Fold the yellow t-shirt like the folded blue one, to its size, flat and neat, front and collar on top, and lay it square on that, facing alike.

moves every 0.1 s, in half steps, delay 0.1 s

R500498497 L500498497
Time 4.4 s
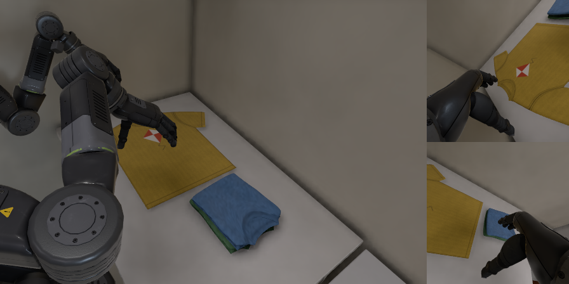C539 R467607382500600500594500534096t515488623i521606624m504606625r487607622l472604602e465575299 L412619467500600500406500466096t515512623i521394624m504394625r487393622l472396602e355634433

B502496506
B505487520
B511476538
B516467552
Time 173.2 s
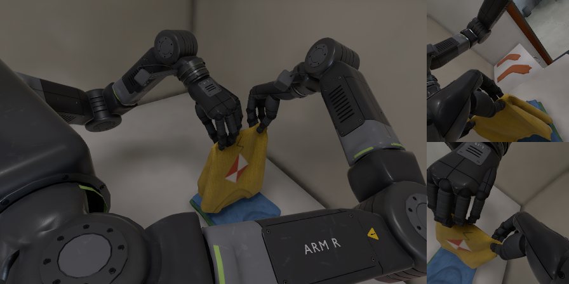C539 R533594386493600494437500578005t516537625i521556626m504557626r487551622l472553609e558565297 L511594369528595488440527575004t515464625i521444626m504445625r488451621l472449609e432607409

R511496492 L510496490e504490507
R514496489 L514496489499498499500e503484511
R516496487500498500500 L517496489499498499500e507484507
R520496486 L518496485497498497500e513490499
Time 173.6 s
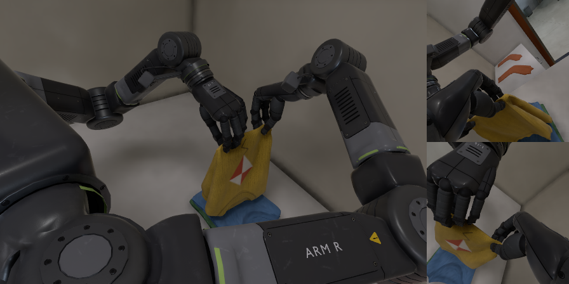C539 R536593384493600494437500577005t516537625i521556626m504557626r487551622l472553609e558565296 L514594367528595487439528574004t515464625i521444626m504445625r488451621l472449609e433604410

R523498483500498500500 L521496482e511488503
R527496482500498500500 L526496480497498497500e511480509
R528496480500496497500 L527496479497496497500e511474511
R527498479 L527498476497496497500e513476510
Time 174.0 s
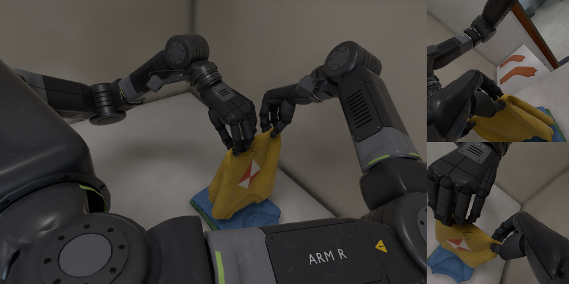C539 R542593381493600494435500576005t516537625i521556626m504557626r487551622l472553609e559565293 L519593363530594486438530573004t515464625i521444626m504445625r488451621l472449609e435600412

R526496478500498500500 L527496476497498497500e517486500
R527496476500498500500 L526496475496498496500
R528496475 L527498473496498496500
R526498475 L527498473
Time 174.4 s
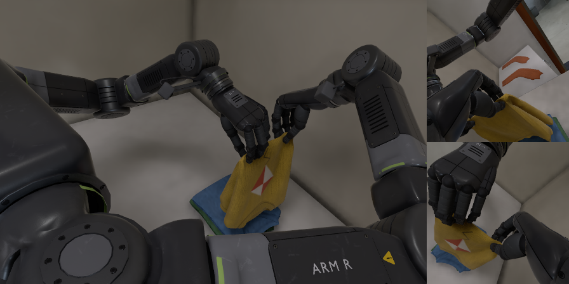C539 R548593376493600494434500575005t516537625i521556626m504557626r487551622l472553609e560565289 L526593358532594484438533571004t515464625i521444626m504445625r488451621l472449609e440599410

R526498475500498500500 L524498473499498496500
R526498475 L524498473497498494500
R526498472 L523498472496500496500
R526500469499500499500 L524498470496500496500
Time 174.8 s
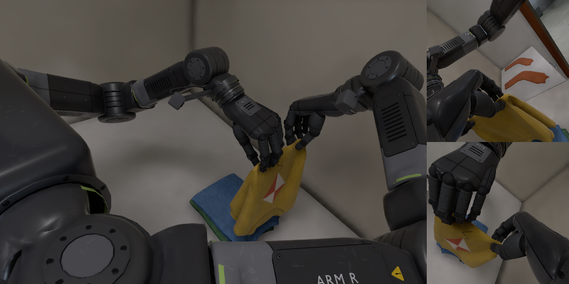C539 R554593371493600494433500574005t516537625i521556626m504557626r487551622l472553609e560565285 L532593352534592483438536570004t515464625i521444626m504445625r488451621l472449609e444599406

R524502468 L524502468496500496500
R524504468499500499500 L524504468496500496500
R524504470 L523506469496500496500
R521506473499500499500 L523506472496500496500
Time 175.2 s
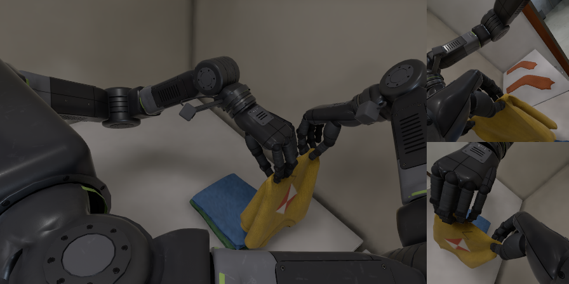C539 R560594364494600494433501574005t516537625i521556626m504557626r487551622l472553609e561566280 L538594345536591480439539569004t515464625i521444626m504445625r488451621l472449609e448600401

R517508477e502496484 L519508476
R511510483499500499500 L511508480497500497500
R509510486 L509512486e503500497
R504516490497500497500 L506516489497500497500e500496506
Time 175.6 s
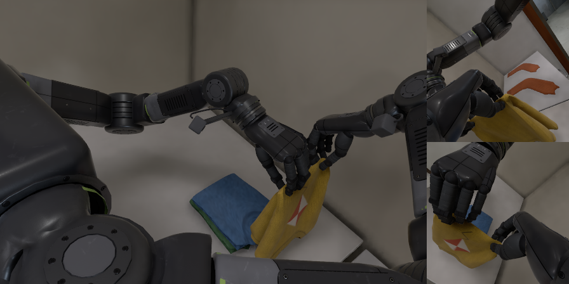C539 R564596360494600493433501574005t516537625i521556626m504557626r487551622l472553609e561566277 L542596340538590478440542568004t515464625i521444626m504445625r488451621l472449609e450601399

R504518493 L504516493e497496506
R503518494 L503518494e497504500
R501514496 L501516496499500499500e496508496
R499514496 L499516496
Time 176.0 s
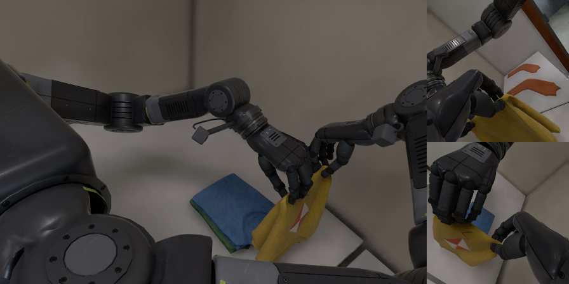C539 R566601358495600492433503574005t516537625i521556626m504557626r487551622l472553609e561567276 L544601339539589477440543567004t515464625i521444626m504445625r488451621l472449609e450601399

R499508499499500499500 L499508499
R497504500 L497504500
L497500500
hold
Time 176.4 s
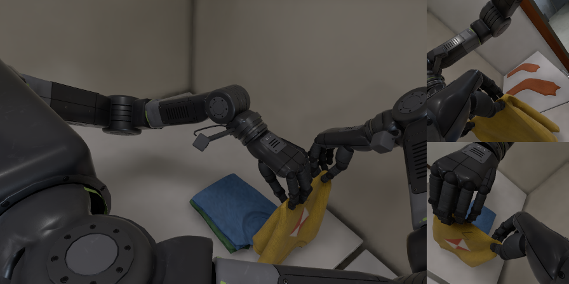C539 R566603358496600491433504574005t516537625i521556626m504557626r487551622l472553609e560567276 L544603338539589477440544567004t515464625i521444626m504445625r488451621l472449609e449602399

hold
hold
hold
L496496501
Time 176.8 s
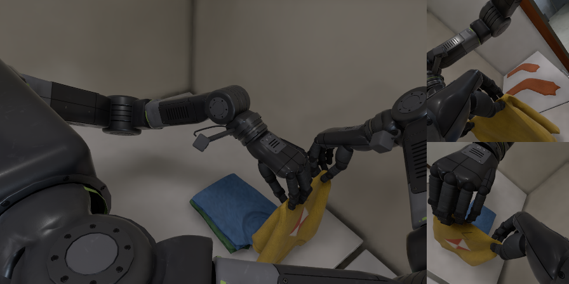C539 R566603358496600491433504574005t516537625i521556626m504557626r487551622l472553609e560567276 L544603338539589477440544567004t515464625i521444626m504445625r488451621l472449609e449602399

hold
hold
hold
hold
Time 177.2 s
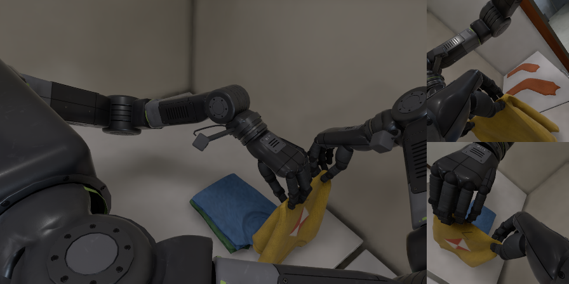C539 R566603358496600491433504574005t516537625i521556626m504557626r487551622l472553609e560567276 L544602338539589477440544567004t515464625i521444626m504445625r488451621l472449609e449602399

hold
hold
hold
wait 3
R497502500 L494502500
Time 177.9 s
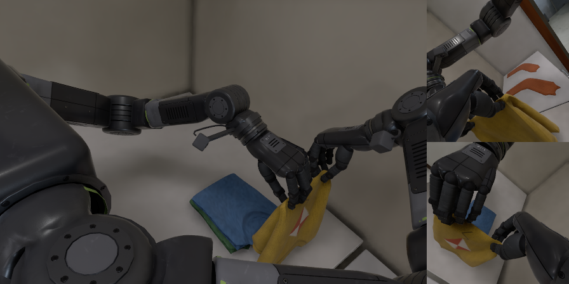C539 R566603358496600491433504574005t516537625i521556626m504557626r487551622l472553609e560567276 L544602339539589477440544567004t515464625i521444626m504445625r488451621l472449609e449602399

R496506501 L493506501
R494508503 L494510503
R493510504 L493510504
R491514506499500499500 L491514506
